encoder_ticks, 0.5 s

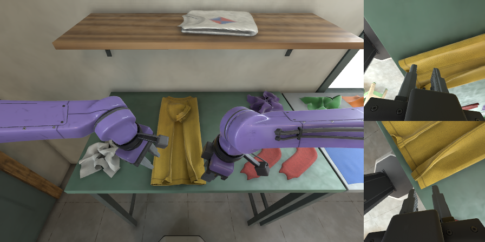R joints 127 48 67 137 -47 -76 30, 331 -77 69, 3 22 -98, 96 -29 -4, 31. L joints 135 49 58 133 94 70 -63, 368 93 73, 8 -25 -97, 89 -43 18, 29. Torso joints 599. Base. Head 0 48. Camera 129 0 513, 67 0 -74, 0 -100 0
3496,2594,2814,3602,1515,1180,2387,31,3579,2605,2713,3564,3116,2849,1333,29,599,0,0,2048,2048,2593

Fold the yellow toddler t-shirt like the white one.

3415,2581,2834,3595,1450,1217,2246,31,3540,2613,2704,3611,3124,2792,1614,29,599,0,0,2048,2048,2593
